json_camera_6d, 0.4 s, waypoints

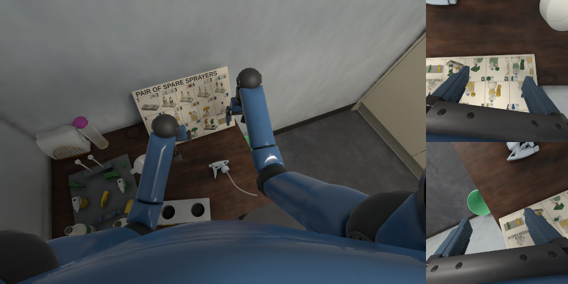R 114 -89 840, 0 47 88, -100 9 -5, 94. L -146 -14 821, -3 14 99, -100 9 -4, 94. Base. Camera 900, 0 -47 -88
{"right": {"position": [0.114, -0.089, 0.840], "rotation": [0.098, 0.877, -0.470, -0.995, 0.087, -0.046], "gripper": 0.094}, "left": {"position": [-0.146, -0.014, 0.821], "rotation": [0.091, 0.986, -0.138, -0.995, 0.086, -0.043], "gripper": 0.094}, "base": [0.000, 0.000, 0.000]}

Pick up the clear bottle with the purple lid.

{"right": {"position": [0.114, -0.058, 0.896], "rotation": [0.098, 0.877, -0.470, -0.995, 0.087, -0.046], "gripper": 0.094}, "left": {"position": [-0.146, 0.017, 0.877], "rotation": [0.091, 0.986, -0.138, -0.995, 0.086, -0.043], "gripper": 0.094}, "base": [0.000, 0.000, 0.000]}
